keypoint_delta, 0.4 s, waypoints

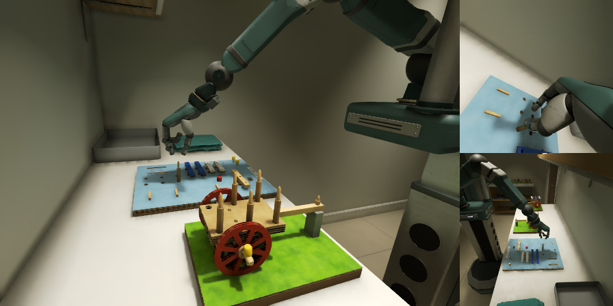R -141 199 627, 1 100 0, -100 1 0, 8, tips 15 30 124, 15 63 125, 6 43 74. Base. Camera 326, 1 30 95, 100 -5 0

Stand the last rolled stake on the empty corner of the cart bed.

R498516525503500500494500501t500500500i500499500m500501500 B500500500
